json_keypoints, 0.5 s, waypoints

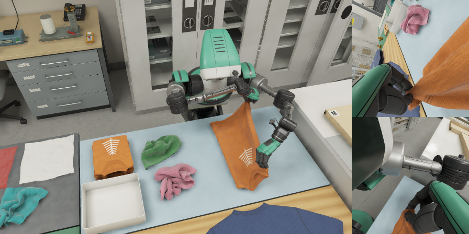R 313 146 965, -27 -3 -96, -10 99 0, 0, tips 14 44 121, 17 53 124, 6 45 63, -10 43 56, -22 42 51. L 728 82 933, 39 2 -92, -6 100 0, 0, tips 10 -49 120, 18 -58 125, 2 -58 126, -12 -51 121, -28 -53 109. Base. Camera 1444 -477 2077, -69 13 -71, 19 98 -1
{"right": {"points": [345.8, 150.2, 1080.9, 314.5, 136.4, 965.4, 312.4, 156.3, 965.3], "thumb": [13.6, 44.4, 121.4], "index": [17.2, 53.0, 123.5], "middle": [6.5, 44.7, 62.9], "ring": [-10.1, 43.4, 55.9], "little": [-21.9, 41.6, 51.0]}, "left": {"points": [680.2, 79.2, 1043.6, 727.0, 91.5, 933.3, 728.1, 71.5, 933.3], "thumb": [9.7, -49.0, 120.1], "index": [18.0, -57.5, 125.3], "middle": [2.5, -58.0, 126.1], "ring": [-12.3, -50.8, 121.4], "little": [-27.9, -53.3, 109.0]}, "base": [0.0, 0.0, 0.000]}

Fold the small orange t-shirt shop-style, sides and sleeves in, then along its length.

{"right": {"points": [333.3, 170.2, 1042.5, 308.4, 158.0, 925.3, 306.3, 177.9, 925.4], "thumb": [20.0, 72.8, 104.8], "index": [22.8, 23.6, 105.7], "ring": [-10.3, 43.6, 55.6], "little": [-21.5, 41.6, 51.0]}, "left": {"points": [679.6, 99.8, 1023.8, 725.8, 112.1, 913.3, 726.9, 92.1, 913.3], "thumb": [19.9, -74.8, 105.0], "index": [19.7, -37.3, 116.6], "middle": [4.4, -46.6, 120.2], "ring": [-12.3, -52.3, 121.4], "little": [-27.8, -54.7, 109.0]}}
